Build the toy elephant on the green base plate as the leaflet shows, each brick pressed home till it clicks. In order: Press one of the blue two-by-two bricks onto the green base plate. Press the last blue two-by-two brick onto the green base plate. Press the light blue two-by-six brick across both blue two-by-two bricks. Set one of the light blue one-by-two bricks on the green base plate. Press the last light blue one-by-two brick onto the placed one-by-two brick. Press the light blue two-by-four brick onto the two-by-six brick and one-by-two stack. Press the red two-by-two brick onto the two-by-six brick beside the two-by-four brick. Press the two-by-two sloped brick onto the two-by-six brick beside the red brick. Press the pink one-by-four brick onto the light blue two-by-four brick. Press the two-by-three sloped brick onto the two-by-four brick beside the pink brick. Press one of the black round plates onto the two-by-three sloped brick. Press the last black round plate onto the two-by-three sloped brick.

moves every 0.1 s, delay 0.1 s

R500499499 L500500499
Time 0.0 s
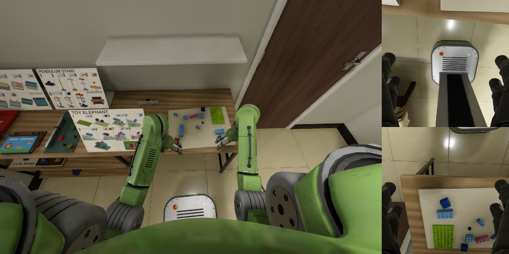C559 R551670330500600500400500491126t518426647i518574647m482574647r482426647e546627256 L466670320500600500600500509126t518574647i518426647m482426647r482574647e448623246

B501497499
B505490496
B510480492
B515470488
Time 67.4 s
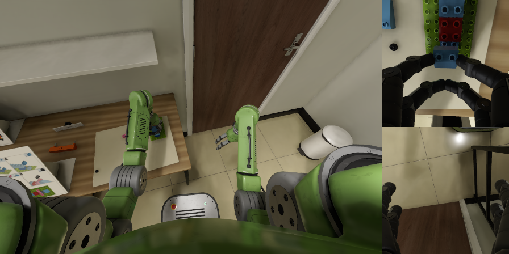C559 R551671330500600500400500491126t518426647i518574647m482574647r482426647e546628256 L446672350499600500596501527024t518520645i518480646m482495641r482505641e447622274

L500509500
hold
hold
L499501500
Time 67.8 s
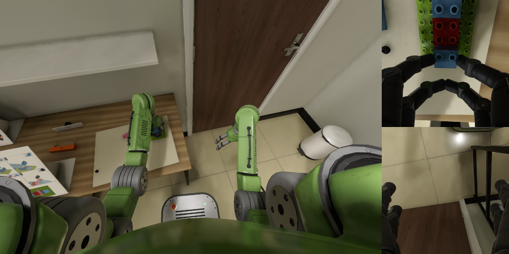C559 R551671330500600500400500491126t518426647i518574647m482574647r482426647e546628256 L447676351500600500596500528024t518520645i518480646m482495641r482505641e447624274

L499502501500501500500
L499502501
hold
L500501499
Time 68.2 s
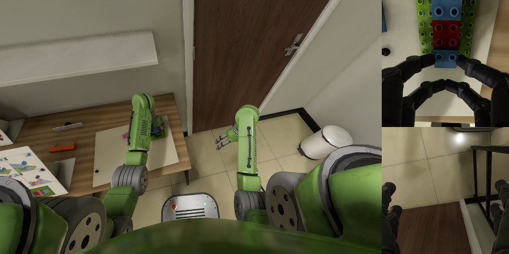C559 R551671330500600500400500491126t518426647i518574647m482574647r482426647e546628256 L446677351500600500596500527024t518520645i518480646m482495641r482505641e447624275

L500502499
L500502499
L500504499
L500507499
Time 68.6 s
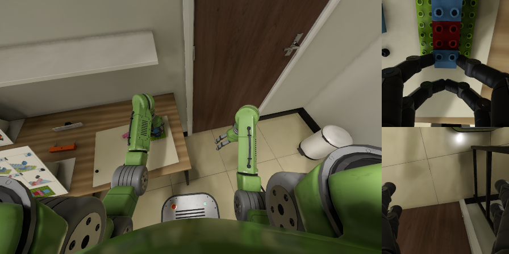C559 R551671330500600500400500491126t518426647i518574647m482574647r482426647e546628256 L446677351500600500596500527024t518520645i518480646m482495641r482505641e447624275

L500510498
L500513498
L500513498
L500513498
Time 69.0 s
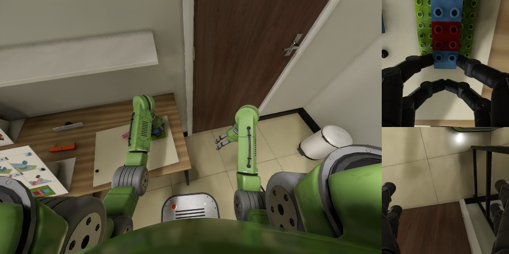C559 R551671331500600500400500491126t518426647i518574647m482574647r482426647e546628257 L446679352499600502596500527024t518520645i518479646m482495641r482505641e447625276

hold
hold
L499509498t500483494i500526490m500515492r500485492
L499506498t500500501i500501500m500501500r500499500
L499505499t500501500i500500501m500499500r500501500
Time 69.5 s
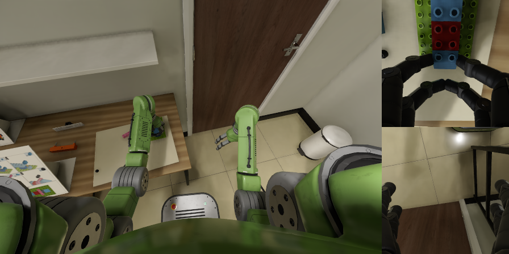C559 R551671331500600500400500491126t518426647i518574647m482574647r482426647e546628257 L446678352499600502596500527025t518520645i518479646m482495641r482505641e447625275

L499504498t500501499i500499500
L500500499t500501499i500499500m500499499r500501499
L500497498t500502500i500498500m500498500r500502500
Lt500509501i500492500m500484503r500515503
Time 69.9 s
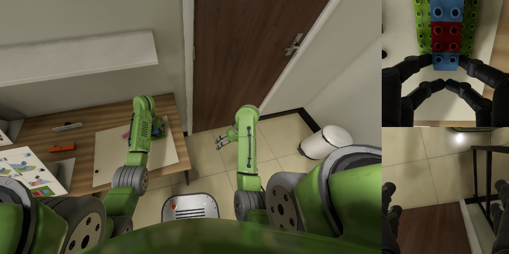C559 R551671330500600500400500491126t518426647i518574647m482574647r482426647e546628255 L446680351500600500596500527030t518523645i518476647m482493642r482507642e447625274

L500496499t500510501i500492500m500481504r500519504
L500491500t500507501i500495500m500482504r500518504
L498485500500499500500t500501500m500489502r500511502
L491482500500495500500t500499500m500494501r500506501
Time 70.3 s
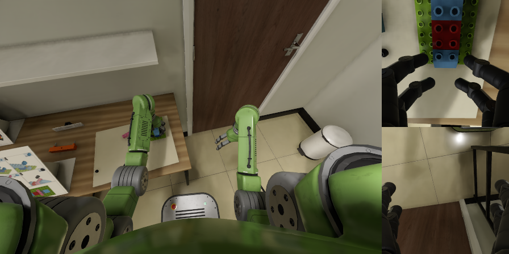C559 R551671330500600500400500491126t518426647i518574647m482574647r482426647e546628256 L446677351500600500596500527047t518532646i518469647m482475645r482524645e447624275

L482482500500489500500t500498500i500503500m500502501r500498501
L470488501500474500500t500496501i500505500m500504501
L462496502500461500500t500496500i500505500m500505500r500495500
L461502503500454500500t500495500i500505500m500504500r500496500
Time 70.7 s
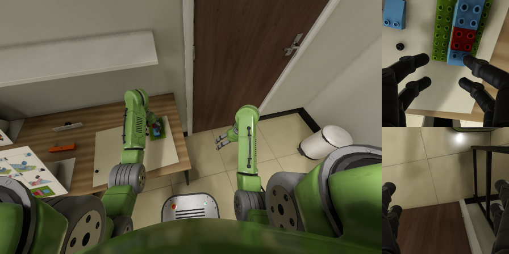C559 R551671330500600500400500491126t518426647i518574647m482574647r482426647e546628256 L439671352500600500589500545042t518530647i518472647m482473647r482527647e445622276

L464505502500453500500t500498499i500502499r500498499
L466506502500452500500t500491498i500513496m500514496r500486496
L468507502500452501500t500498500i500502500m500501500r500499500
L468507502500453501500t500495499i500507498m500507498r500493498
